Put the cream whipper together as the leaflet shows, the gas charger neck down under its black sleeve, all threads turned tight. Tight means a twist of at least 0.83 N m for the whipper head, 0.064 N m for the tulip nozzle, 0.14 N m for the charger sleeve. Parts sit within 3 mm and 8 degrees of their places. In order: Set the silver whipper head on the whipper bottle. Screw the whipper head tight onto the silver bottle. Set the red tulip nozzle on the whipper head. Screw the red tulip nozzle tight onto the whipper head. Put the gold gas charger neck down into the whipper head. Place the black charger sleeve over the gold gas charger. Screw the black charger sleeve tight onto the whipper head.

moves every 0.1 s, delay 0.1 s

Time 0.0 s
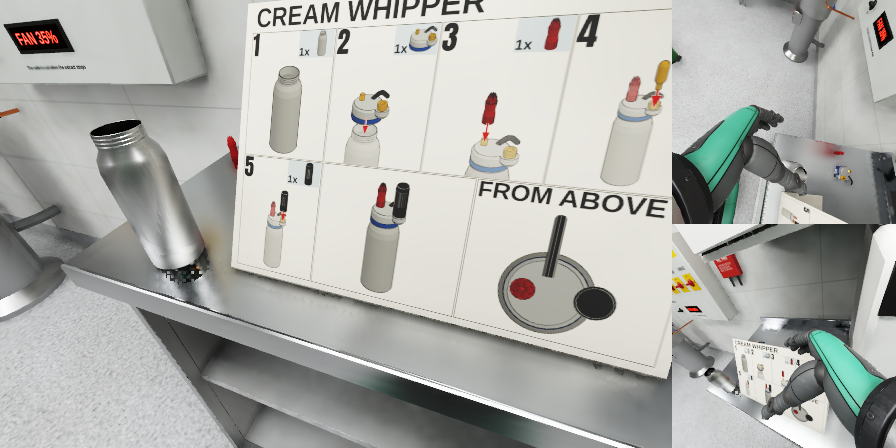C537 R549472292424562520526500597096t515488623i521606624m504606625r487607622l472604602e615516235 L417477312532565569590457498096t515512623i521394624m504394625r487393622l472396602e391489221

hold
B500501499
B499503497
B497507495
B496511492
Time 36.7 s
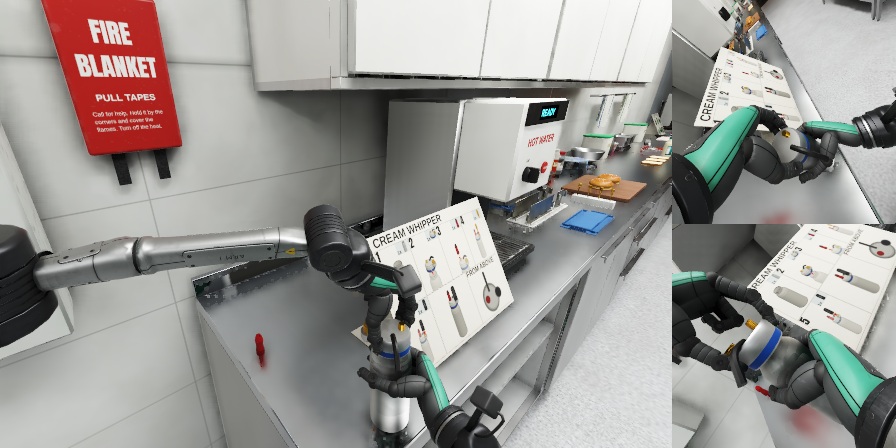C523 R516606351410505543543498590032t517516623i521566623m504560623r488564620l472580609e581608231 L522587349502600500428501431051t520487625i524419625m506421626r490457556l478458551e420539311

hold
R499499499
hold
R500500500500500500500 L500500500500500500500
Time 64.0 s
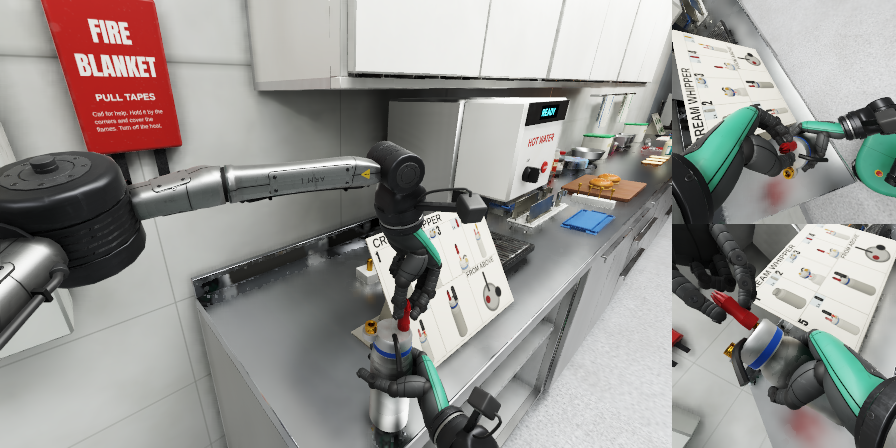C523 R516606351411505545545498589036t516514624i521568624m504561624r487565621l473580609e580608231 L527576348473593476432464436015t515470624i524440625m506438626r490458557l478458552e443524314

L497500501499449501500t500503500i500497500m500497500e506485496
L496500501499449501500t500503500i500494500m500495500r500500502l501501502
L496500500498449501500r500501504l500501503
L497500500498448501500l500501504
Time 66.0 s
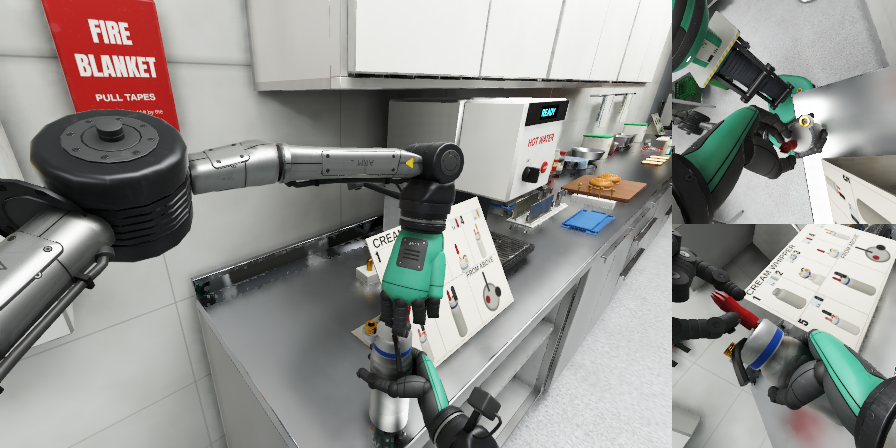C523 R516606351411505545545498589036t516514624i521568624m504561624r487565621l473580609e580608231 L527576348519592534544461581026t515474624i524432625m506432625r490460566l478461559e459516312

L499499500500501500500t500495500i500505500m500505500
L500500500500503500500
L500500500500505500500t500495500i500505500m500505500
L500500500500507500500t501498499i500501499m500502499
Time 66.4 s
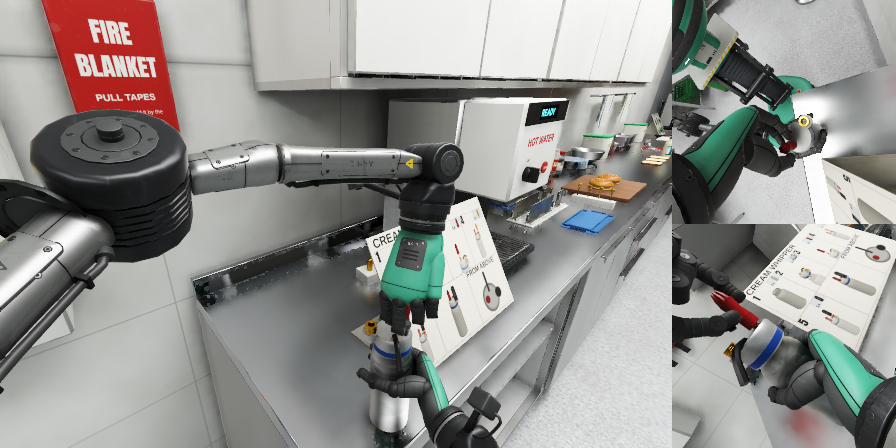C523 R516606351411505545545498589036t516514624i521568624m504561624r487565621l473580609e580608231 L527576348520592533547461579017t515469624i524437625m506437625r490460566l478461559e459517312

L499500500500513500500t501489497i499505499m500506498r500500499l501500499
L498500500500523500500t502481493i499509497m500509496r500500497l501500497
L498500501500533500500t502475491i498512496m499512495
L498500502501544500500t502477491r500500497
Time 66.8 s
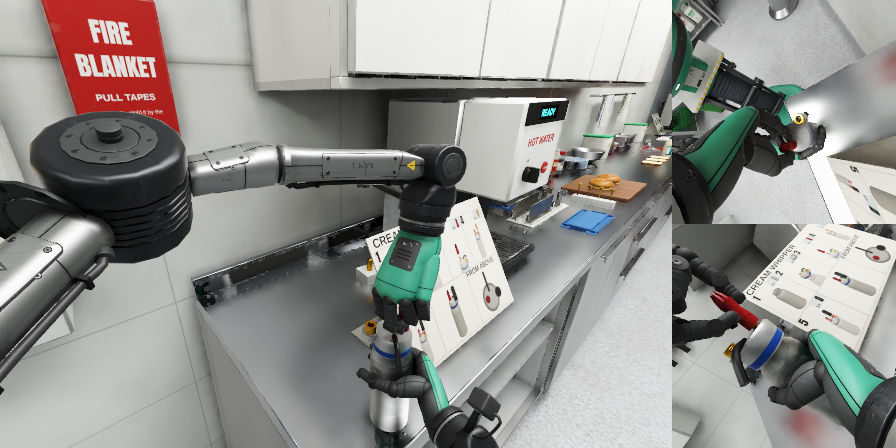C523 R516606351411505545545498589036t516514624i521568624m504561624r487565621l473580609e580608231 L527576348530592524571462559013t516467624i524440624m506438625r490460563l479461557e459517312

L498500503502551500500t501478492i498509497r500500497l501500498
L499500504501554500500t501482493i499508497m500509496l501499498e492496499
L500500504501554500500t500488496i499505499m501506498r500500497l500499498e490496499
L500500504501554500500t500489497i499504499r500499497l500500498e487498500
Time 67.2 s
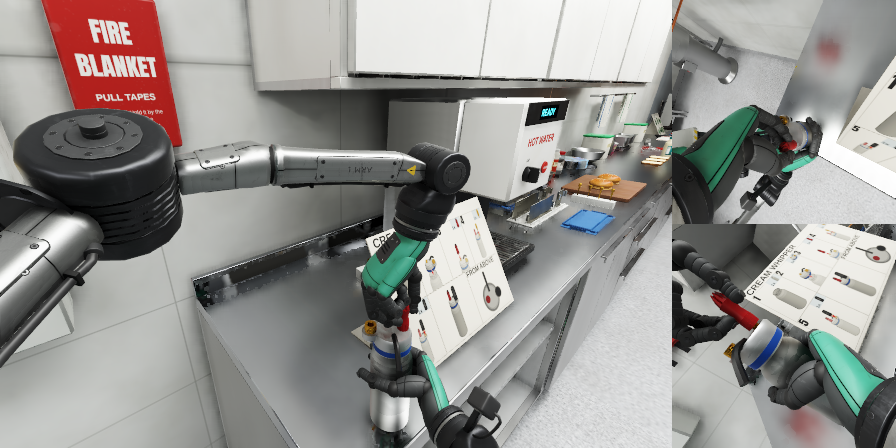C523 R516606352411506545545498589036t516514624i521568624m504561624r487565621l473580609e580608231 L526576348538593501593462500012t516466624i524440624m505439625r490460561l479460555e456516312

L501500503501554499500t499489497m501505498l500500498e486499501
L502501503501554499500t499490497r500499498l500499498
L503500502501554499500r500499498
L503500502501554499500t499490497l500499499
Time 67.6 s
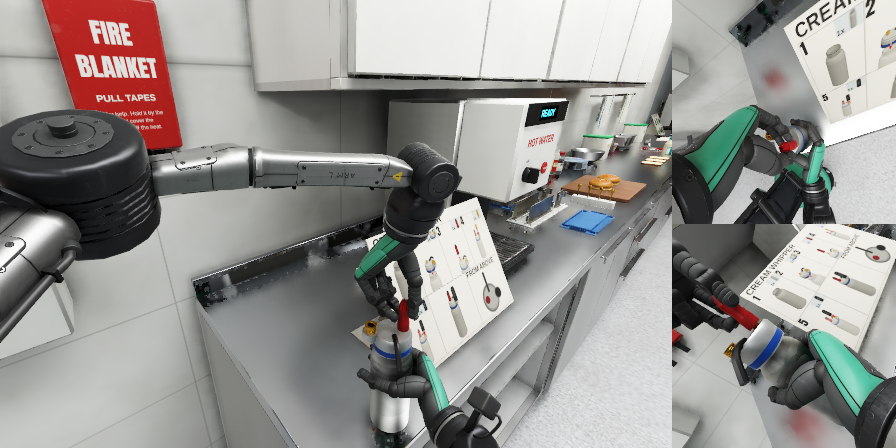C523 R517606352411506545545498589036t516514624i521568624m504561624r487565621l473580609e580608231 L527576349523593471557463427013t516467624i523439625m506438625r490459557l479459552e450517313

L503500502501554499500m500505498r500499499l500499499
L503500501501554499500e489504501
L504500499501554499500
L504500499501553499500r499499499
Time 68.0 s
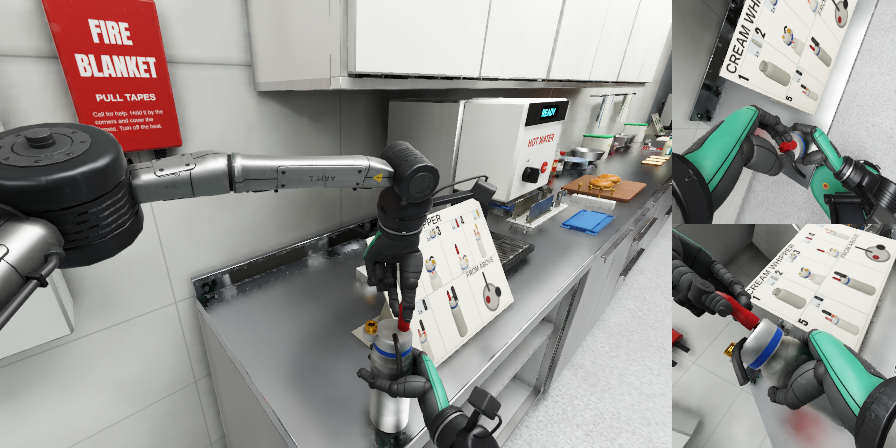C523 R517606351411506545545498589036t516514624i521568624m504561624r487565621l473580609e580608231 L527576349494593463485463408013t515467624i523439625m506438625r490458557l478458551e445519313

L503500499501553499500
L503499498501554499500
L502499498501544500500t500489497
L501499499501523500500
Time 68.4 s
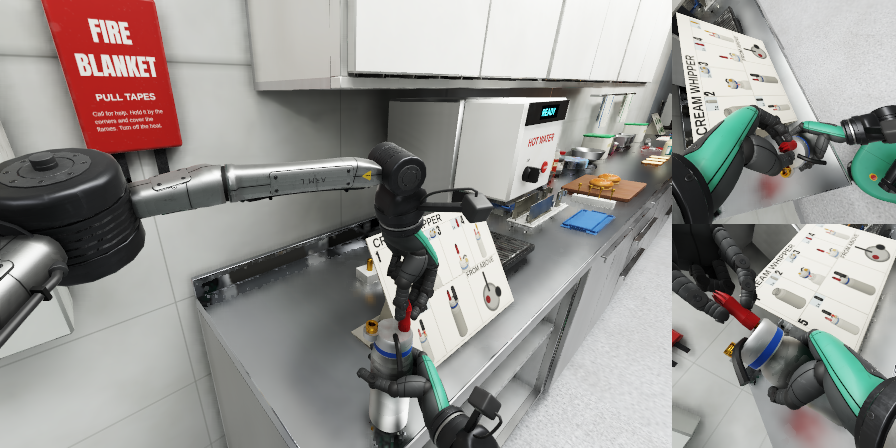C523 R517606351411505545545498589036t516514624i521568624m504561624r487565621l473580609e580608230 L527576348470593478427463443013t515467624i523439625m506438625r490457556l478458551e444524315

hold
hold
L500499500499496500500t500491497i500504499
L499499500499489500500t500497499i500501499m500502499
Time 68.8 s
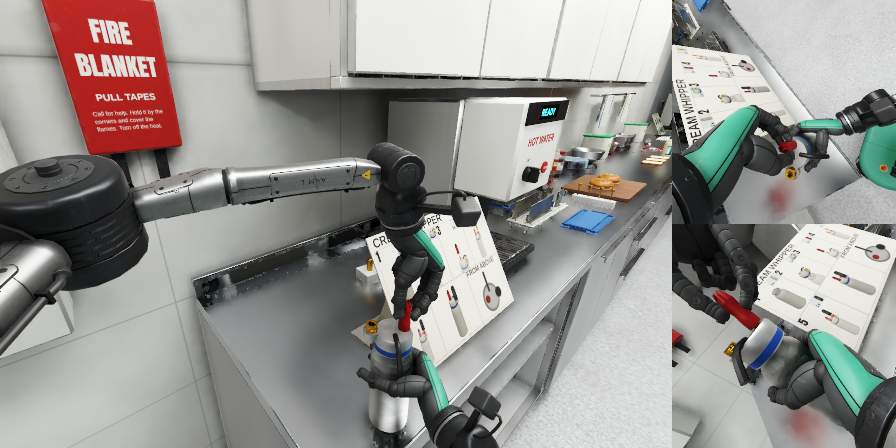C523 R516606351411505545545498589036t516514624i521568624m504561624r487565621l473580609e580608231 L527576348470593479425463445013t515467624i523439625m506438625r490457556l478458551e444525315

L499499501499473500500t500501500i500499500m500499500
L498500502499457500500m500499500e501488497
L497500502499450501500t501502500i500498500m500498500
L496500501499449501500t501502500i500497500m500497500
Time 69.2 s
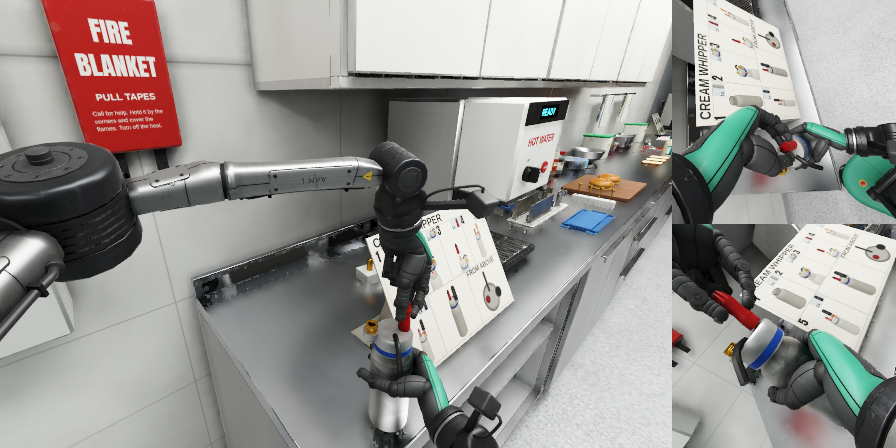C523 R516606351411505545545498589036t516514624i521568624m504561624r487565621l473580609e580608231 L527576349486593466465463414017t514469624i524438625m506437625r490457556l478458551e444521314

L497500500499448501500t501504500i500495500m500496500
L497500500499448501500i500497500
L497500500499448501500m500498500r500501502l500501501
L497500499499449501500i500499500m500499500r501503503l500500503e512492497
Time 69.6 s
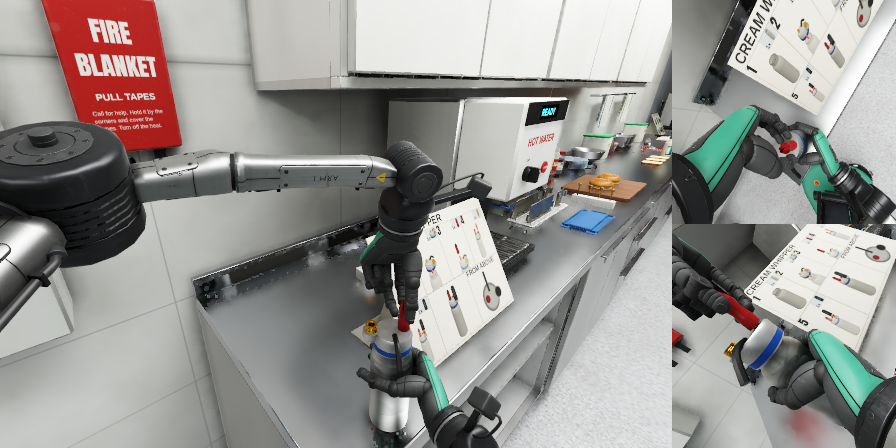C523 R516606351411505545545498589036t516514624i521568624m504561624r487565621l473580609e580608231 L527576349511593464527463411024t515473624i524434625m506433625r490457556l478458551e446518313

L497499497499449500500t500501500r500502506l500501504
L497499497499449500500r500501504l501503504
L497500497499448501500r500500503l501502505
L499500497499448501500r500500502
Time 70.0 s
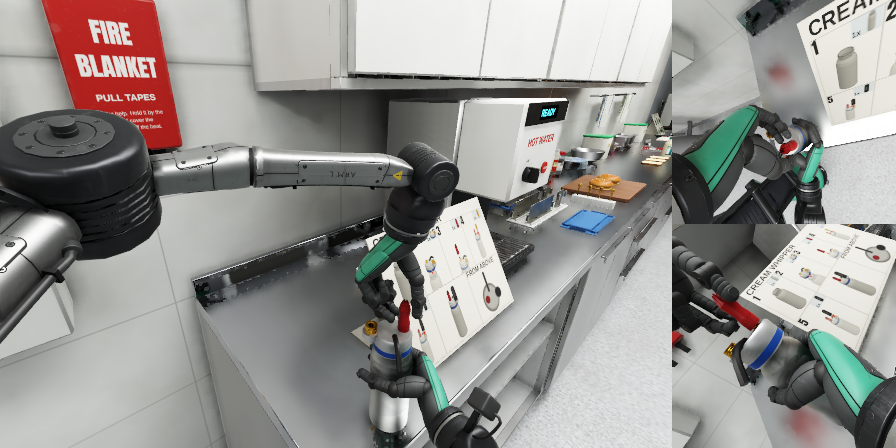C523 R516606351411505545545498589036t516514624i521568624m504561624r487565621l473580609e580608231 L526576348534592482581462456026t515474624i524433625m506433625r490460561l478460556e451516312

Rt498513500r501498499 L500500497499449500500r500500502
L500500496499449500500r500500502l500500502e510500499
L501499496499449501500m501499500r500500502e510499498
L502499497499449501500r500500502e510501499
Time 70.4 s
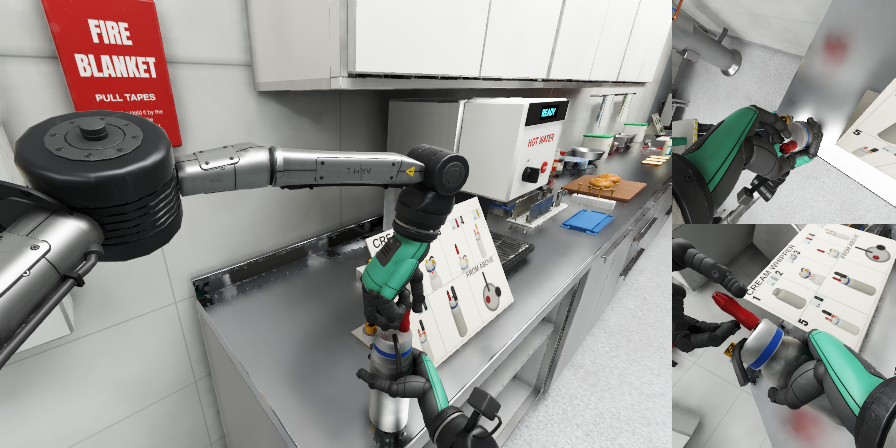C523 R516606351411505545545498589037t515513624i521568624m504561624r488565620l473580609e580608231 L527576348536592514586461534026t515474624i524433625m506433625r490460564l478461559e458516312

L502500498499448500500r500500502
L502500498500452500500
L501499499500470500500
Rt500514499r500499500
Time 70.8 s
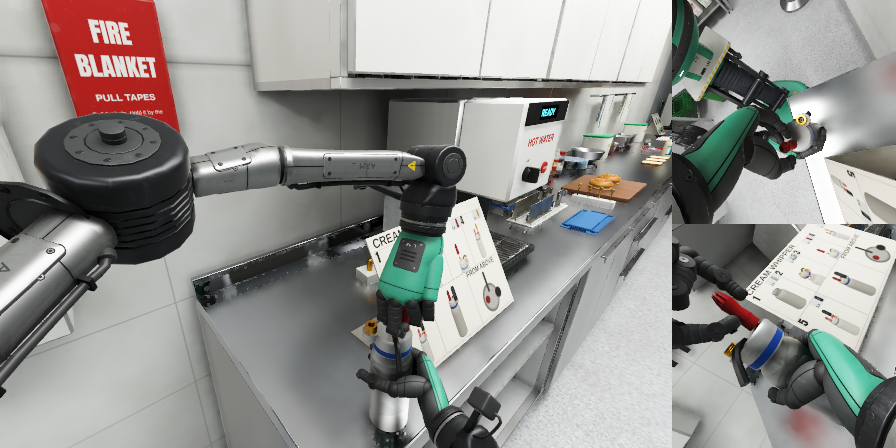C523 R516606351411505545545498589037t515513624i521568624m504561624r488565620l473580609e580608231 L527576348520592533548461579026t515474624i524433625m507432625r490460566l478461560e459517312

hold
L499500500500500500500
hold
Lt500498500i500501500m500502500
Rt500513499r500497499l500497501 L500499500500502500500t500496500i500503500m500505500
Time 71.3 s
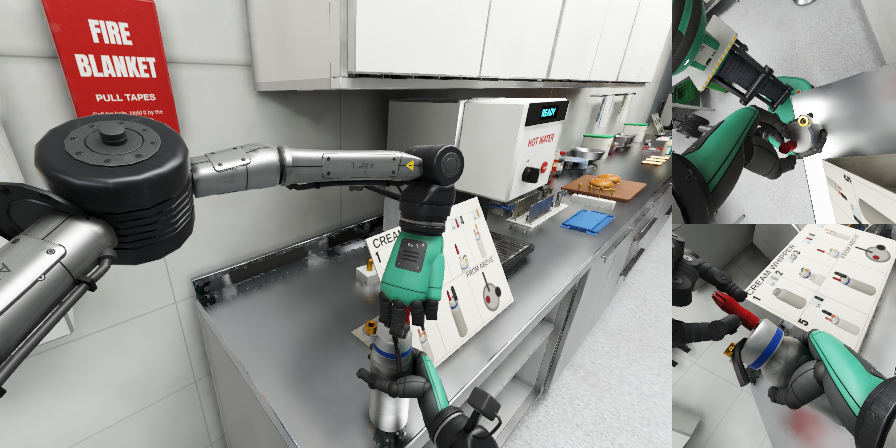C523 R516606351411505545545498589036t516514624i521568624m504561624r488565621l473580609e580608231 L527576348519592533547461580026t515474624i524433625m507432625r490460566l478461560e459517312

L499500500500504500500t500496500
L499500500500506500500t500496500i500503500m500505500
Rl500498500 L499500500500510500500t500496500i500503500m500504500
L499500500500519500500
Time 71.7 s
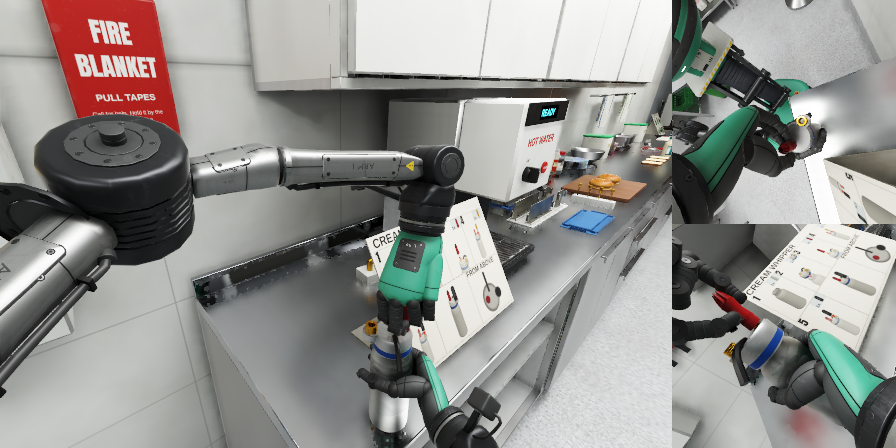C523 R516606351411505545545498589036t516514624i521568624m504561624r488565620l472581609e580608231 L527577348523592531554462575017t515469624i524437625m507438625r490460566l478461560e459517312

L498500501501529500500t500499500i500498501m499501500
L497500502501540500500t501489496i499503499m499506497r500500498l501500499
L498500503501549500500t502478492i499508497m499510495r500500497l501500497e494496499
L499500503501553500500t501478492i499510497m500511495
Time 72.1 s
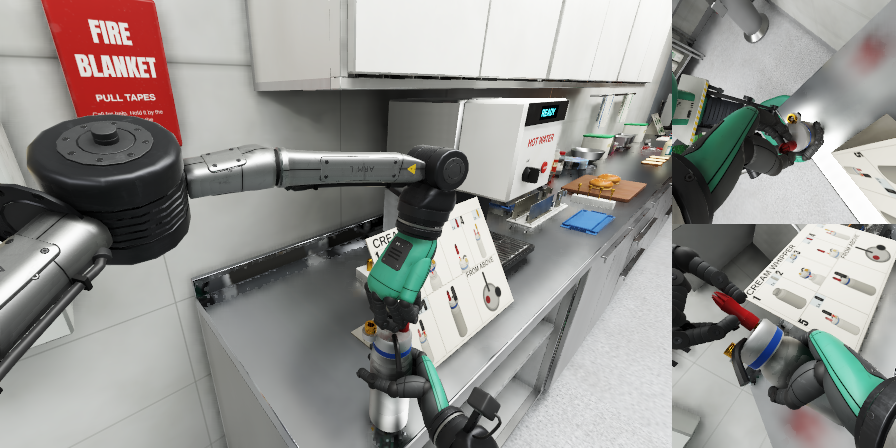C523 R516606352411505545545498589036t516514624i521568624m504561624r488565620l472581609e580608231 L526577348536592514586462533013t517467624i523439624m506438625r490460565l479461559e457517312

L499500503501553500500t499483494i499506498m500510496r500500497l501500497
L500500504501553500500t498487496i499503499m500509497r500500497l501500497
L501500504501554499500t498488496m500508497e487498500
Rl500497501 L501500503501554499500r500500497l500500498e486498500
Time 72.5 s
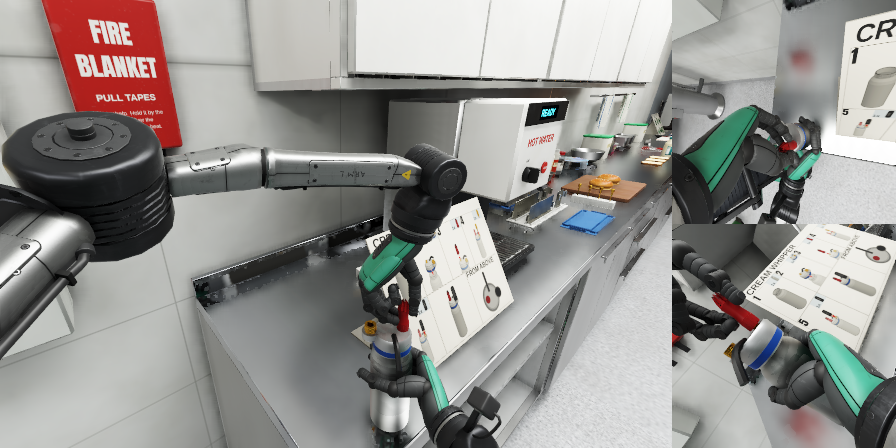C523 R516606352411506545545498589035t516514624i521568624m504561624r488564620l472581609e580608231 L526576349534593484583462460013t517467624i523439624m506438625r490460561l479461555e453516312

L502500502502553500500t497489496i500503499m500507497l500500498
L503500502501553499500t497488496r500499497l500500498
Rl501498500 L503500501501554499500t497490497l500499498
L503500501501554499500t498489496
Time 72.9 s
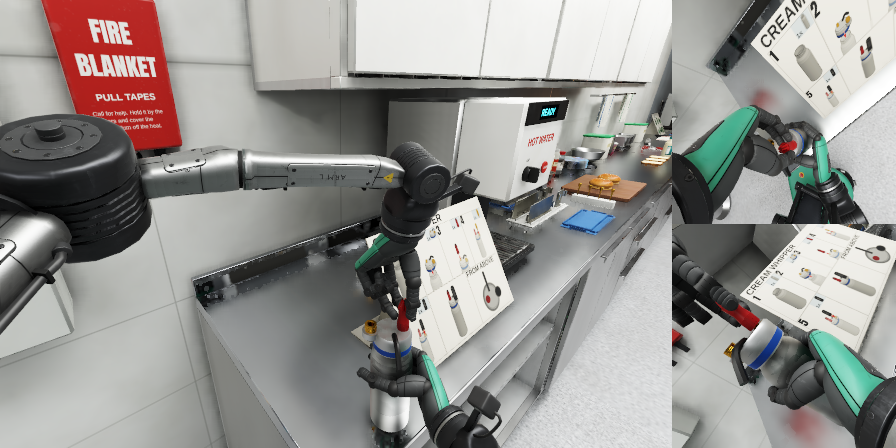C523 R516606351411506545545498589036t516514624i521568624m504561624r488564620l472581609e580608231 L527576349512593465529463411013t516467624i524439624m506438625r490460558l479460553e447518313

L504500500501553499500t498487495m500509496r500499499l500499499e490507502
L504500499501553499500t498485495i499504499l500499499e492507502
L503499498501554500500t498489497i499502500m500508497r499499499e494508502
L503499498501554500500t498488497r499499499l500499499
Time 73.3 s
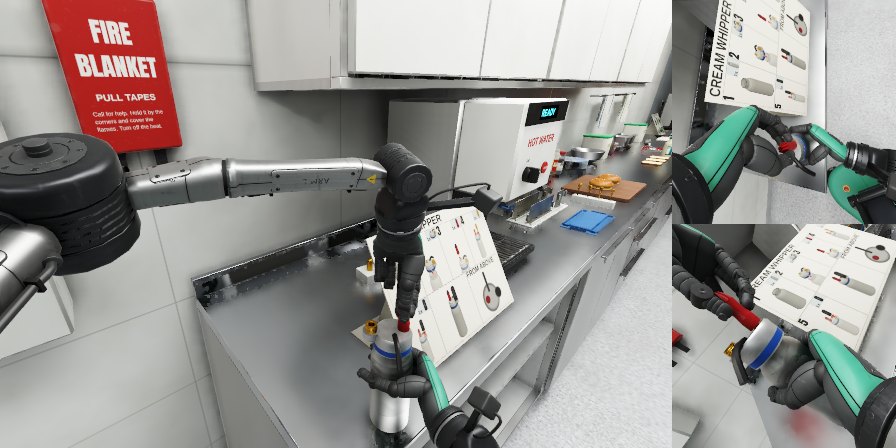C523 R517606351411506545545498589036t516514624i521568624m504561624r488564620l473581609e580608231 L527577349482593468456464418013t516467624i523439624m506438625r490459557l478459551e444521314

L502499498500550499500i499503499
L501499498500531499500t498489497r500498499
Lt498491497i500502499m500508497
Lt498492497
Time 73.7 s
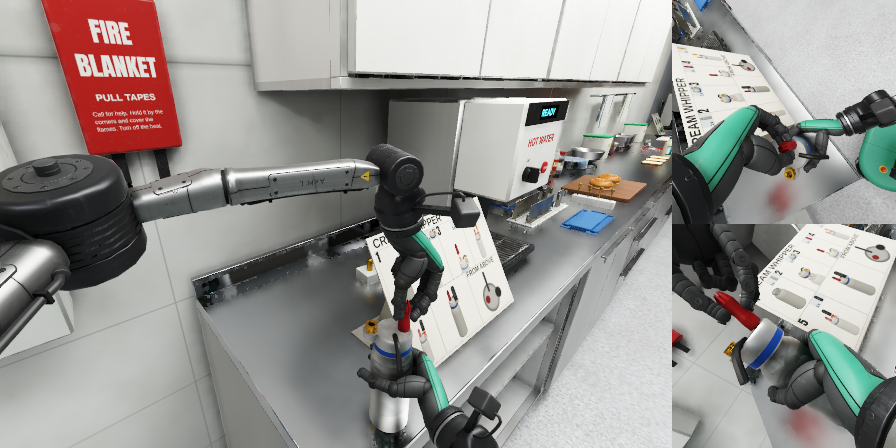C523 R516606351411505545545498589036t517514624i521568624m504561624r488564620l473581609e580608231 L527577348470593480423464447013t515467624i523439624m506438626r490457556l478458551e443525315

Lt498493497m500507497
Lt498495498i500501500m500505498
L500499500500497500500t500498500m500502500
L500499501499490500500t500500501i500499500m500499500
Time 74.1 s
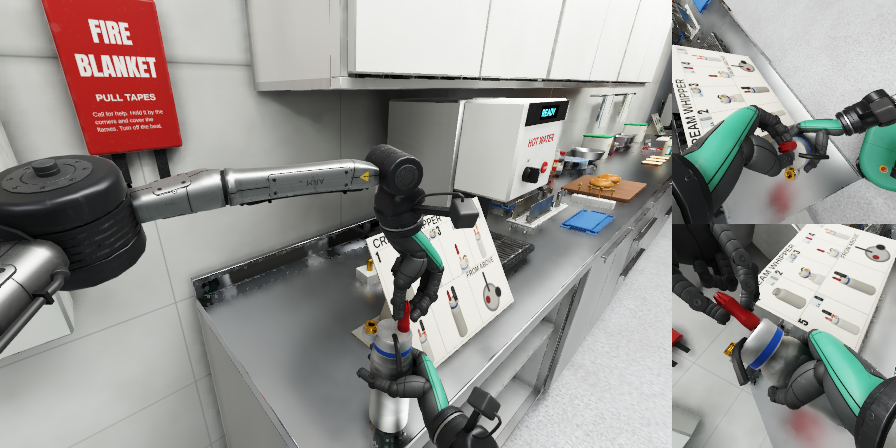C523 R516606351411505545545498589036t517514624i521568624m504561624r488564620l473581609e580608231 L527577348470593480424464446014t515468624i523439625m506438625r490457556l478458551e443525315

L498500501499473501500t500501500i500498500m500498500
L497500502499457501500t500501500i500497500m500497500
L497500502499450501500t501502499i500497500m500497500
L497500501498449501500t501504500i500496500m500496500e507488497
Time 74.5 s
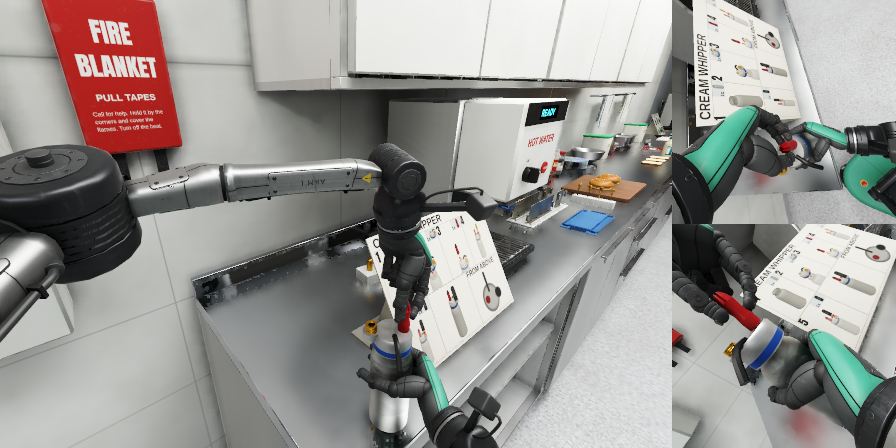C523 R516606351411505545545498589035t516514624i521568624m504561624r488564620l473581609e580608231 L527577349486593466464463414019t514470624i523436625m506435626r490457556l478458551e444522314

L497500500498448501500i500498500
L497500500499448501500t500503500r500501502l500501501
L497500500500448501500i500499501r500500504l501503503
L497500499499449500500r500501504l501502505
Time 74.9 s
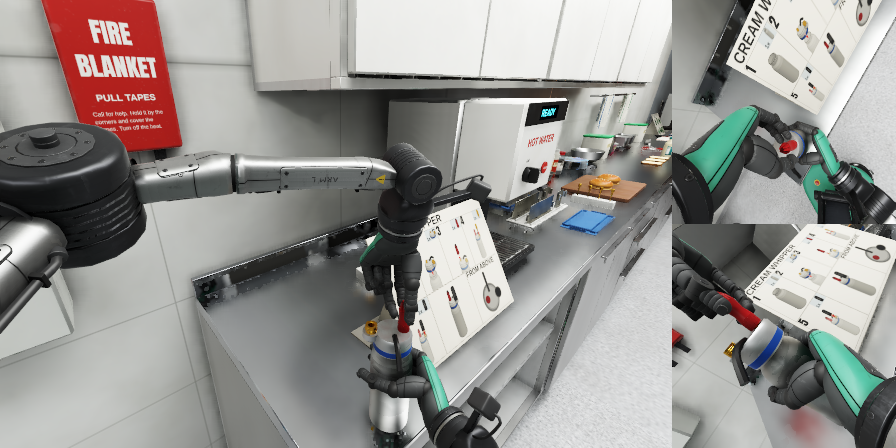C523 R516606351411505545545498589035t516514624i521568624m504561624r488564620l473581609e580608231 L527577349514593465535462414025t515473624i524434625m506432626r490457558l478460552e448518313

L497500498499449500500t500501500r500503504e512495498
L497499497499448501500i500499500r500503504l500500502
L498499497499448501500r500500503l500499503
L499500497499449500500r500499504
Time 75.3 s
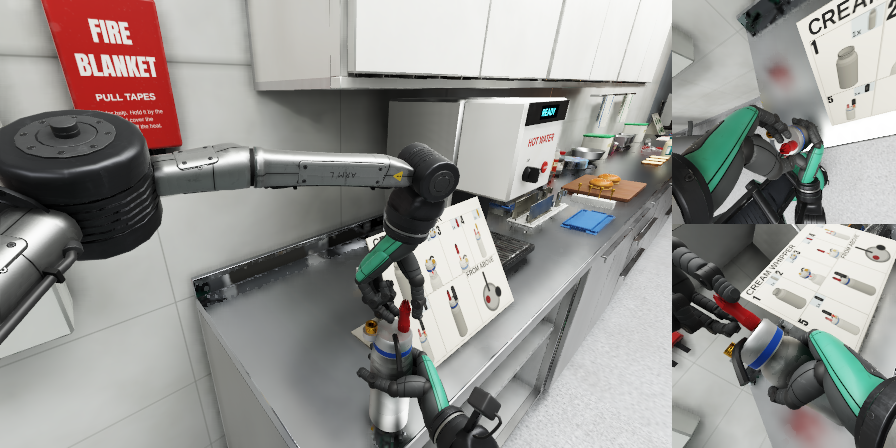C523 R516606351411505545545498589035t516514624i521568624m504561624r488564620l473581609e580608231 L526576348535592485585462464026t515474624i524432625m506432626r490460563l478461556e453516312

L499500497499449500500r500500502l500500503
L500500497499449501500r500500502e513500499
L501500497499448501500r500501501
L502499496500448500500
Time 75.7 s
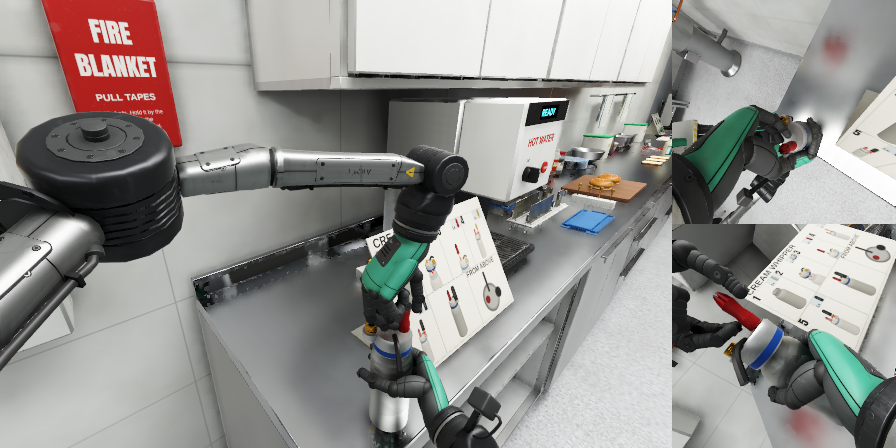C523 R516606351411505545545498589035t516514624i521568624m504561624r488564620l473581609e580608231 L527577348536592514586461534027t515474624i524432625m506432626r490459565l478461559e458517312

L502499496499449500500
L502499498499453500500
L501500499499470500500
L499500499500489500500
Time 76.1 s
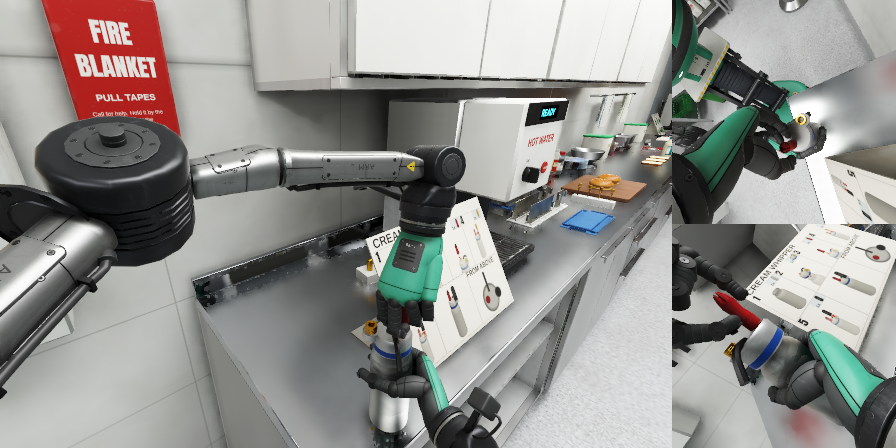C523 R516606351411505545545498589035t516514624i521568624m504561624r488564620l473581609e580608231 L527577348520592533548461579027t515474624i524432625m506432626r490460566l478461559e459518312

L499500500
hold
hold
hold
L500499500500502500500t500496500i500505500m500506500
